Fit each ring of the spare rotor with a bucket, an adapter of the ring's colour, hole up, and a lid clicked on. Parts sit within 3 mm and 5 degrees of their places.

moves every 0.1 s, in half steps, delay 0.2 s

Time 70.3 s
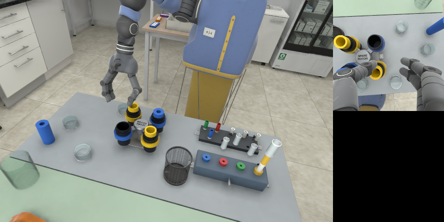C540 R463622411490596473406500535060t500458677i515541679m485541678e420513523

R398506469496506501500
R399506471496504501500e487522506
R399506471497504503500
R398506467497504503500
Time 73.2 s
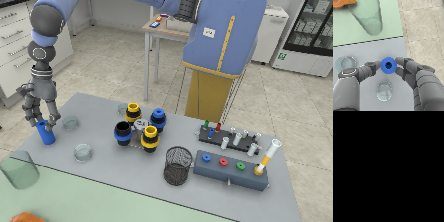C540 R397639389486595472410500544036t500469677i515527679m485528678e414531520

hold
Ri500492498m500492498
R504492501t500510497
R507476502
R515458502
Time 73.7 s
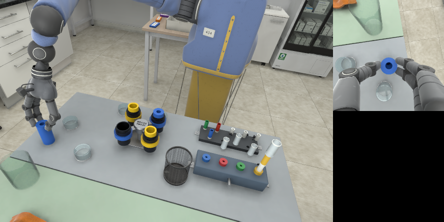C540 R397639389486595472410500544035t500470676i515527678m485528678e414531520

R540444502500498500500i500491497
R570440501500496500500t500511497m500491498
R588444500500496500500e515468495
R597450501500496500500t500512497
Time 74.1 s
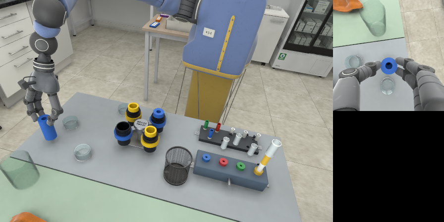C540 R403631389486595471410500543034t500470676i515526678m485528678e415528521

R601454500500496500500i500490497m500490497
R601456500502494499500
R601456500502494499500
R603456501502494499500e524472482
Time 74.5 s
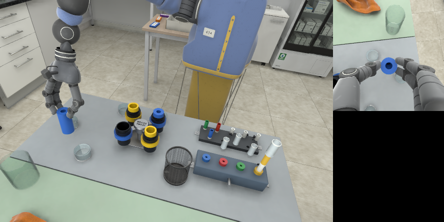C540 R420622389486594470409500541034t500470676i515526678m485528678e418520521

R603456501e526470482
R601456500500494500500e525472480
R601456500500494500500e524474478
R601458500502494499500e528476475
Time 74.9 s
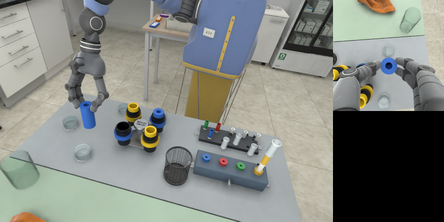C540 R444612389487595470407499537034t500470677i515526678m485528678e423513518

R601464500502496499500e530478474
R594478500499496498500e527484473
R568504502
R536524501500498500500
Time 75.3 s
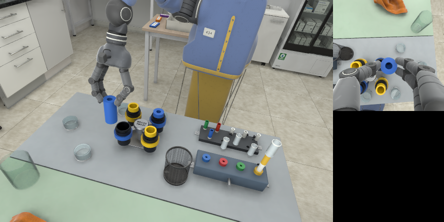C540 R465604389488595470406499533034t500470677i515526678m485528678e430507513

R513524502502498499500
R504510501
hold
R504496501
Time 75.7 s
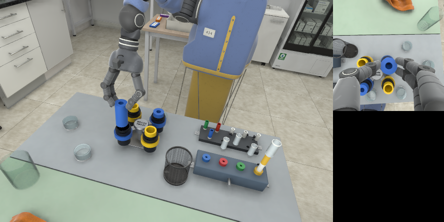C540 R472609389489595470405499532034t500470677i515526678m485528678e432507509

hold
R503498501
hold
hold
R504500501497500499500
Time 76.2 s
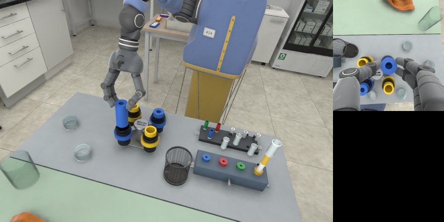C540 R472609389489595470405499532034t500470677i515526678m485528678e432507509

R504506501
R503514501
R503524501
R504546501
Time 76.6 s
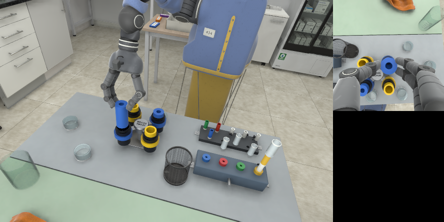C540 R472610389490595469405500532034t500470677i515526678m485528678e431508509

R505566503
R503572501
R503568501e491536484
R503552501
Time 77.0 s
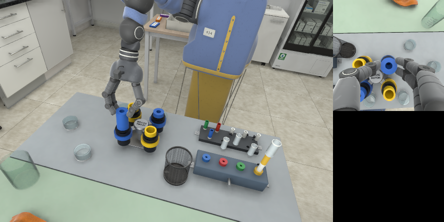C540 R472619389490595469405500532034t500470677i515526678m485528678e429513507

R503534503
R503514503
hold
hold
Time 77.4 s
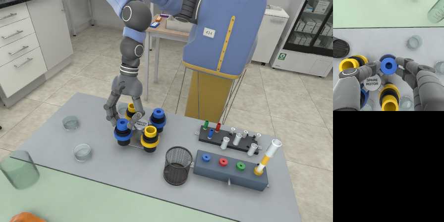C540 R472631389490595469405500532034t500470677i515526678m485528678e428519504

Rt500510497i500493498m500493498
Rt500503499i500498499m500498499
R503498501t500499500i500501500m500501500
Rt500498500i500502500m500502500
R503496501t500497500i500503500m500503500
R504492501t500496500i500504500m500504500
R502476499t500488500i500513500m500513500
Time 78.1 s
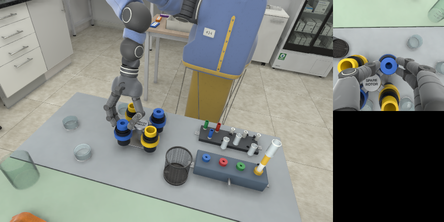C540 R472632389490595469405500532037t500469677i515528678m485529678e428519504

R492460496t500482500i500520500m500519500
R465460488498502501500t500486500
R436472476496502501500
R417498467496502501500
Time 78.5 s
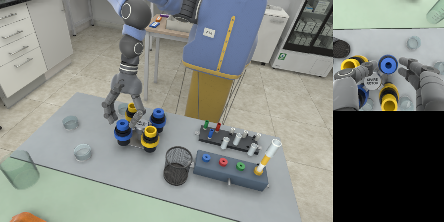C540 R471628389490595469405500532061t500457677i515540678m485541678e428517506

R409518463495502504500i500501500e486524502
R410532465495504504500
R414538466494504502500
R427552473494504502500
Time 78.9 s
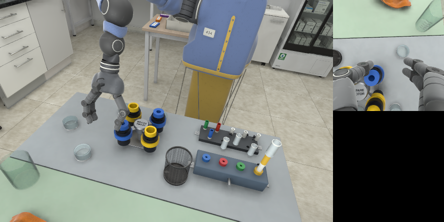C540 R454627382489594467406500533077t500450677i515549678m485549678e425520508

R441562479495502504500
R467560487495502504500
R486546494
R500528500
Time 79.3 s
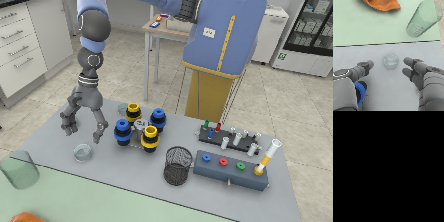C540 R438638375487593465407500536078t500449677i515549678m485550678e422528507

R503510503
hold
R503498501
hold
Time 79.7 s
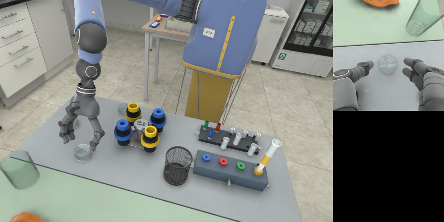C540 R436645374486592464407500536078t500449677i515549678m485550678e421532506

hold
R504514499t500504500i500496500m500496501
R506532498t500505500i500495500m500495501e502518487
R506542498t500505500i500495500m500495500e500528485
R504536501t500505500i500495500m500495500e491542492
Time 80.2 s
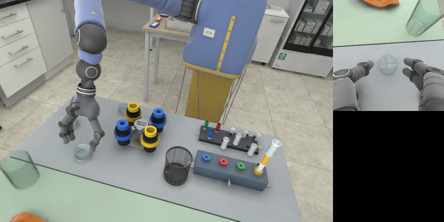C540 R436647374486592463407500536076t500450677i515549678m485549678e421533506

R503530503t500505500i500495500m500495500e488546495
R501518502t500505500i500495500m500495500e489538499
R503506501t500505500i500495500m500495500
Rt500505500i500495500m500495500
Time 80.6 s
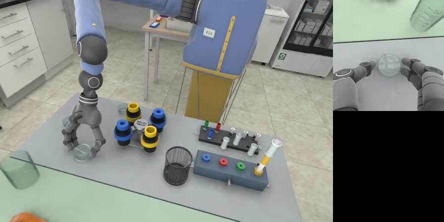C540 R436655374486592464407500536064t500457677i515542678m485543678e420539504

Rt500505500i500495500m500495500
Rt500501500i500499500m500495500
Rt500509498i500493499m500494499
Rt500519495i500486497m500487497
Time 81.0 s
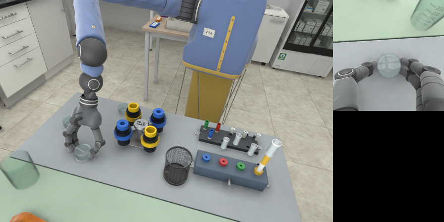C540 R436657374486592463407500536055t500461677i515538678m485538678e419541504

Rt500527492i500480495m500481495
Rt500525492
Rt500526492i500479495m500480495
Rt500525492
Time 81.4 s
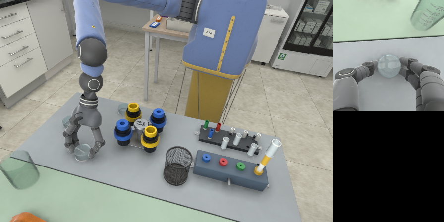C540 R436657374486592463407500536051t500463676i515537678m485537678e419541504

R503492501
R503476501
R505456503
R512430505
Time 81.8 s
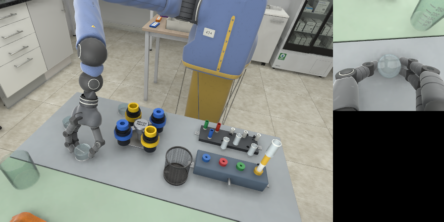C540 R436656374486592463407500536050t500464676i515536678m485537678e419541504

R521412508
R538406515502498499500
R553410521502496499500
R565420528e511456509
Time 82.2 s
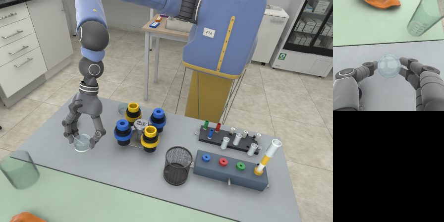C540 R438644375486592463407500536050t500464676i515536678m485537678e420535507

R577430533502498499500e514456506
R584438535502498499500
R586444534502496499500
R586452534
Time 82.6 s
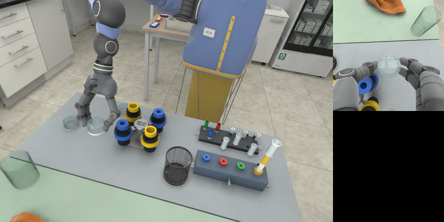C540 R451627381487592463406500534050t500464676i515536678m485537678e422525510

R580464534502498499500
R560492523
R533520513
R514528506
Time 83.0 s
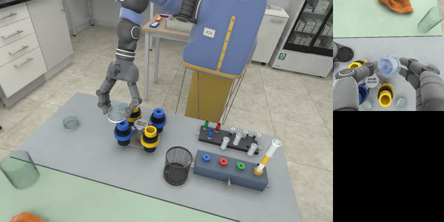C540 R470617389488592463405500532050t500464676i515536678m485537678e425518511

R505518503502498499500
R503508501
R504504501
hold
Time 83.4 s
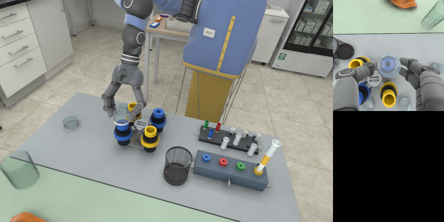C540 R472622389488593464405500531050t500464676i515536678m485537678e425519509

hold
hold
R504504501
R506512500e500508494
R506524500e500512492
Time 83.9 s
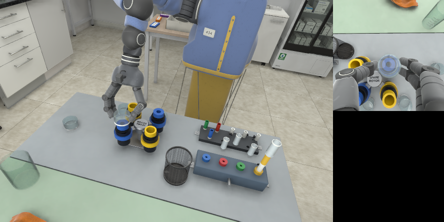C540 R472622389488593464405500531050t500464676i515536678m485537678e425520508

R504530501
R503528501
R503518501
R503506501
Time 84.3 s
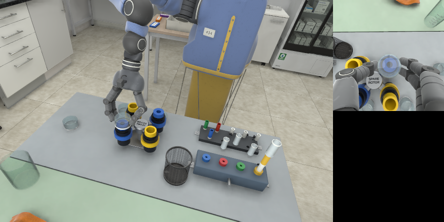C540 R473627389488593464405500531050t500464676i515536678m485537678e425522507

hold
hold
R503490501
R503476501
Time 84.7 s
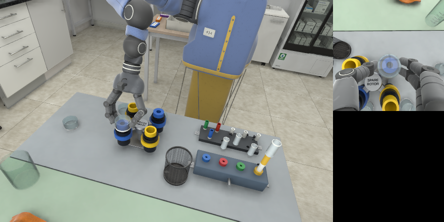C540 R473629389488593464405500531050t500464676i515536678m485536678e425523506

R503468501
R503468503
R503478501
R504490501
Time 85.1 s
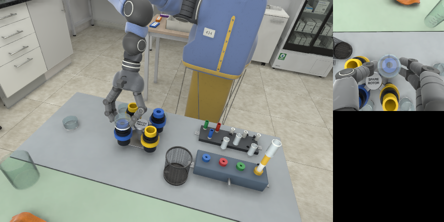C540 R473626389488593464405500531050t500464676i515536678m485536678e425521507

hold
hold
R503496501
hold
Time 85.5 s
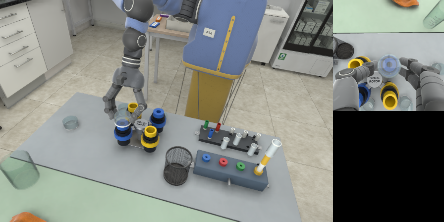C540 R473624389488593464405500531050t500464676i515536678m485536678e425520508

R503496501
R501500502
R498506501
R499518503
R503528501
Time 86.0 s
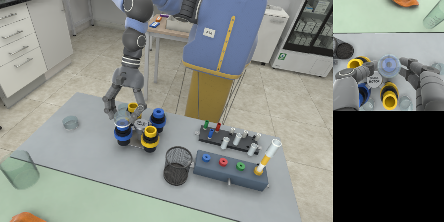C540 R472624389488593464405500531050t500464676i515536678m485536678e425520508

R503526501
R503516501
R503506501
hold
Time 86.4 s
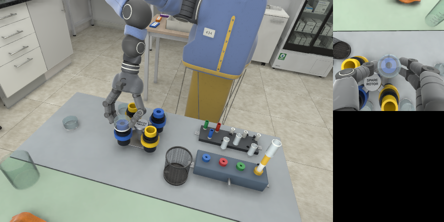C540 R472629389488593464405500531050t500464676i515536678m485536678e424523507

R503504501500500500500
Re500502500
hold
hold
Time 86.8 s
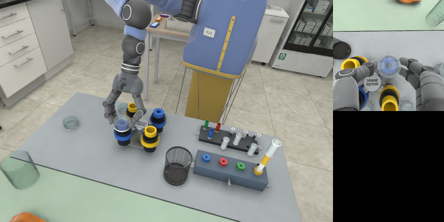C540 R472629389489593464405501531050t500464676i515536678m485536678e424524507

R503490501
R503476503
R504466501
R505468503
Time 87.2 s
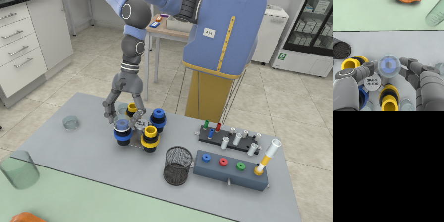C540 R472629389489593464405501531050t500464676i515536678m485537678e424523507

R503478503
R503490501
hold
hold
